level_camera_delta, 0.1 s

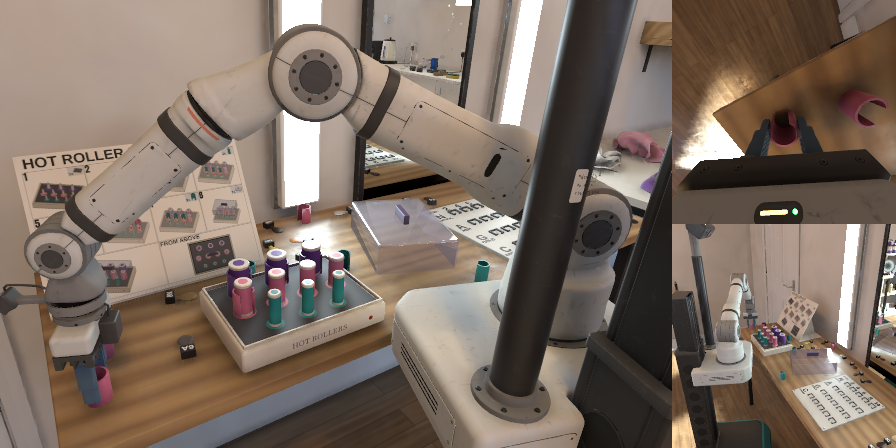R -330 504 532, -1 100 0, -19 0 98, 36. Base. Camera 533, 1 41 91, 100 -3 0

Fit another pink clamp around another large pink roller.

R500492500500500500492
